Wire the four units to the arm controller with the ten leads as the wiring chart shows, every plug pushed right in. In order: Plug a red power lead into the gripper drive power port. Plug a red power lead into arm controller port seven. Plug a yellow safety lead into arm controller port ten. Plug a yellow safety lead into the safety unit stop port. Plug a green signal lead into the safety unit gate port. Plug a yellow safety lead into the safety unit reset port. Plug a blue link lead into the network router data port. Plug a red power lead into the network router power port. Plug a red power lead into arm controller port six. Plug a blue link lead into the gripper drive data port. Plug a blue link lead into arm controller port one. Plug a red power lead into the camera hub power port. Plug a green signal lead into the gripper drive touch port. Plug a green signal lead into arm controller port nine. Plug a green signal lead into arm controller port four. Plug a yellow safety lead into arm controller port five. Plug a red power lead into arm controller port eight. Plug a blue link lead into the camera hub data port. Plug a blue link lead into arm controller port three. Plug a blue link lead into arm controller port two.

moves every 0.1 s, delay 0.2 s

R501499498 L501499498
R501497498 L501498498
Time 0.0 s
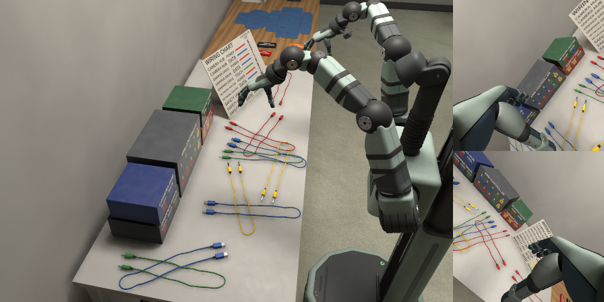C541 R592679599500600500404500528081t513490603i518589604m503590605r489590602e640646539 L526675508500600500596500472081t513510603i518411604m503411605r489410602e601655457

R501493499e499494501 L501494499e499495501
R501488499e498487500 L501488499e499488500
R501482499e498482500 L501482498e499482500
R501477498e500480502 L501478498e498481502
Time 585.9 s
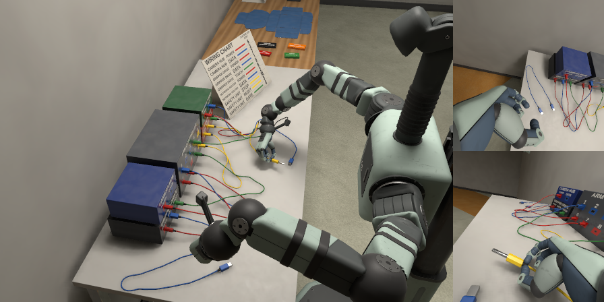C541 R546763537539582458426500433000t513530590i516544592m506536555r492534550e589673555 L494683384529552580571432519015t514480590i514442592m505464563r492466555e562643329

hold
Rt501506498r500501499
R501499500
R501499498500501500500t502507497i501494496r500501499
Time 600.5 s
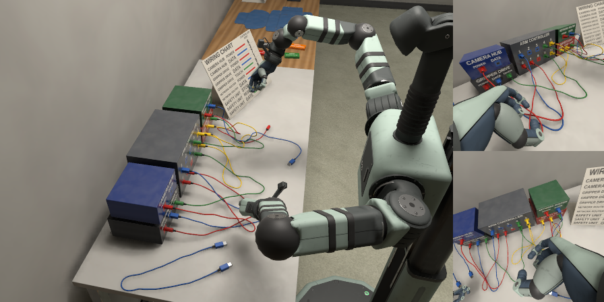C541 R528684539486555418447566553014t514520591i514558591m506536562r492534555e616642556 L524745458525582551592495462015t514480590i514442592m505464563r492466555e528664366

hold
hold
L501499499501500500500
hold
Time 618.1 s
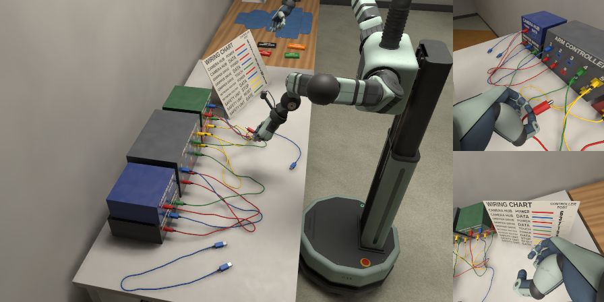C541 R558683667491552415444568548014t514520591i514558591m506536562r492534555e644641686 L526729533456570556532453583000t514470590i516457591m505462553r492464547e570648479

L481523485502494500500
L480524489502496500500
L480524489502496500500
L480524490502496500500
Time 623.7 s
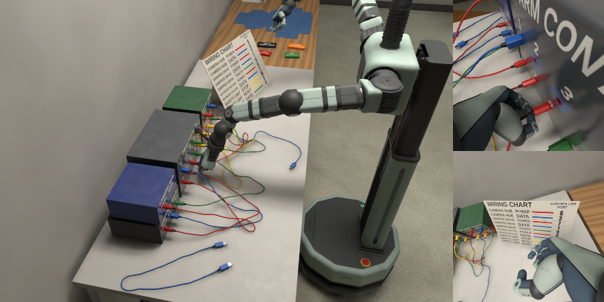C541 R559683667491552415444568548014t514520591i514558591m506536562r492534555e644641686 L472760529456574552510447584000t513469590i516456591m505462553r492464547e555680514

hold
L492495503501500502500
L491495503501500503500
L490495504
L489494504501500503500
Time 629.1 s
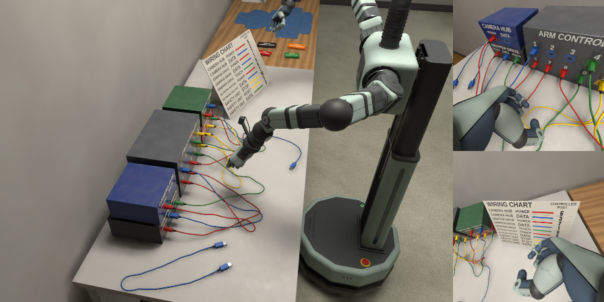C541 R558683667491552415444568548014t514520591i514558591m506536562r492534555e644641686 L508740514491578562568460561015t514480591i514441592m505463562r492466556e577658465

L510496492499518503500e513508487
L510497492499518503500
L510497491499517503500
L511498491499517503500
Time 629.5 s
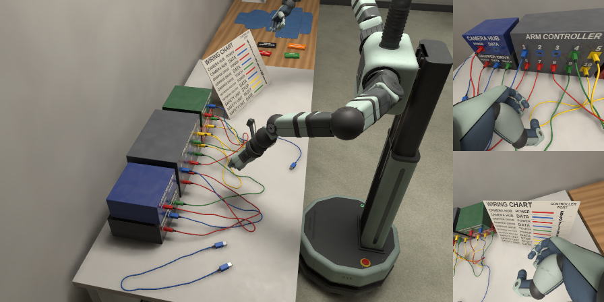C541 R558683667491552415444568548014t514520591i514558591m506536562r492534555e644641686 L512739510504579561584465541015t514480591i514441592m505463562r492466556e584660458

L511498491500517503500
L511499490500517503500
L511498490500517504500
L511499491500517504500
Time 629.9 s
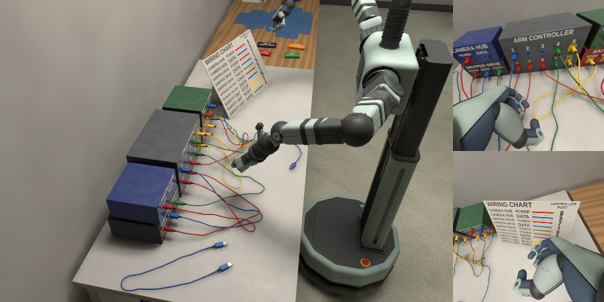C541 R558683667491552415444568548014t514520591i514558591m506536562r492534555e644641686 L517739506515581557594470518015t514480591i514441592m505463562r492466556e590662454

L511500491501517503500
L511500491501517503500
L511500491501518503500
L510500491501517503500
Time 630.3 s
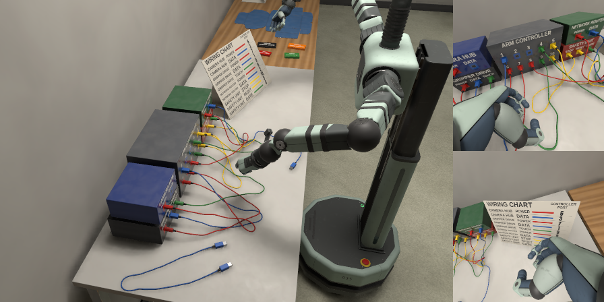C541 R558683667491552415444568548014t514520591i514558591m506536562r492534555e644641686 L522739501525582552597475492015t514480591i514441592m505463562r492466556e594665451

L510501492502517503500
L511502492502517503500
L511502492502517503500
L510502492503517503500
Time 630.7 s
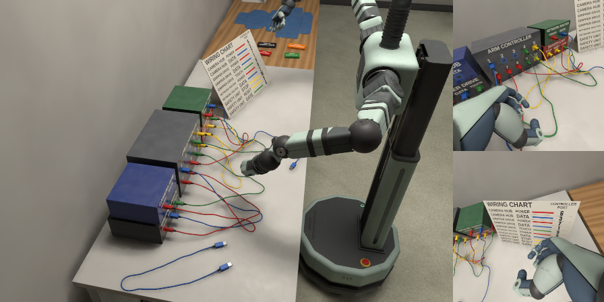C541 R558683667491552415444568548014t514520591i514558591m506536562r492534555e644641686 L526739497534582546592481466015t514480591i514441592m505463562r492466556e595665451

L509502492503517503500
L509503493502517502500
L509503494502517502500
L509504494503517502500
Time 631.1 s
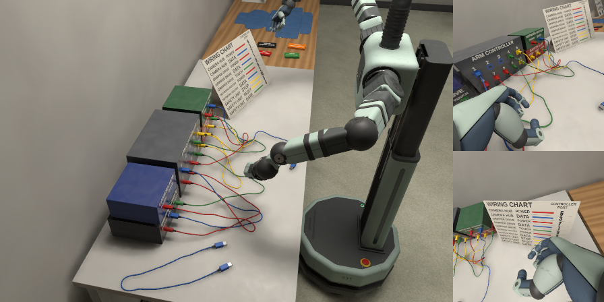C541 R558683667491552415444568548014t514520591i514558591m506536562r492534555e644641686 L531741494541583539581487443015t514480591i514441592m505463562r492466556e592664452

L508504494504517502500
L508505494503517501500
L507505495503517501500
L506505496504517501500
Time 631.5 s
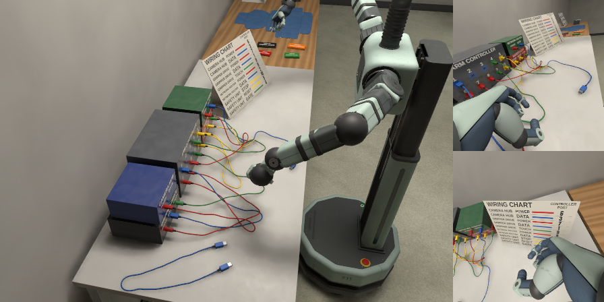C541 R558683667491552415444568548014t514520591i514558591m506536562r492534555e644641686 L534743491548582530563492423015t514480591i514441592m505463562r492466556e586663456

L506506496504517501500
L506506497503516501500
L505506498503515501500
L504504498503512500500
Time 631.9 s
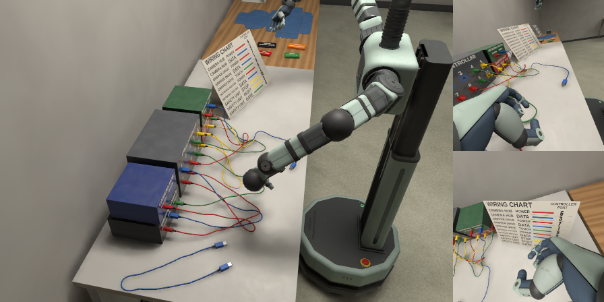C541 R558683667491552415444568548014t514520591i514558591m506536562r492534555e644641686 L537746488554582520538498407015t514480591i514441592m505463562r492466556e577665464

L503502498502507500500
L502501499500503500500
hold
L502499500500500500500
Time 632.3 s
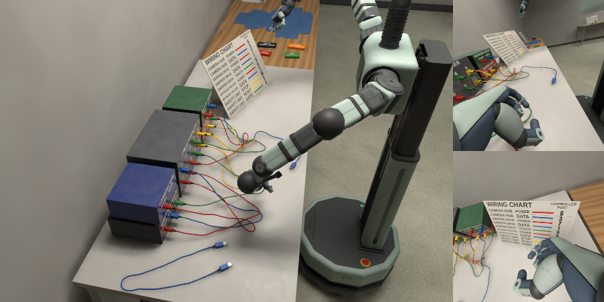C541 R558683667491552415444568548014t514520591i514558591m506536562r492534555e644641686 L538748487556582516526501403015t514480591i514441592m505463562r492466556e574667467

hold
hold
hold
L500499501
L501499502
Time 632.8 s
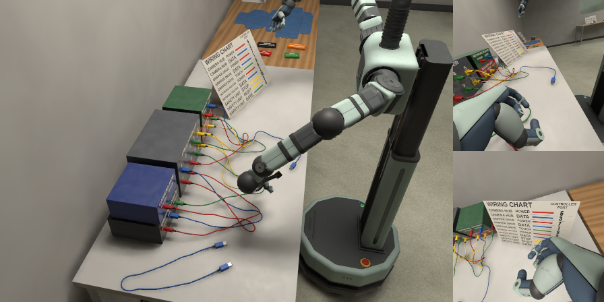C541 R558683667491552415444568548014t514520591i514558591m506536562r492534555e644641686 L538748487556582515526500403015t514480591i514441592m505463562r492466556e574667467

hold
hold
hold
B501502500
B505509500
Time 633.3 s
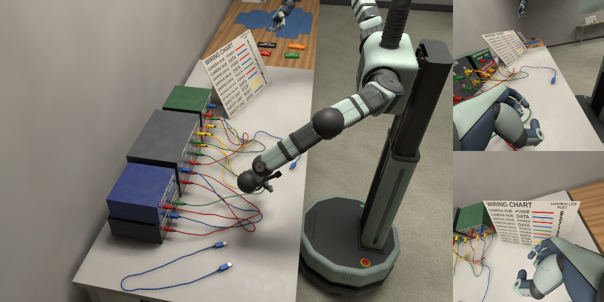C541 R558683667491552415444568548014t514520591i514558591m506536562r492534555e644641686 L538748488556582515526500403015t514480591i514441592m505463562r492466556e574667467

L500500499 B509519500
B514530500
B518538500
B522546501
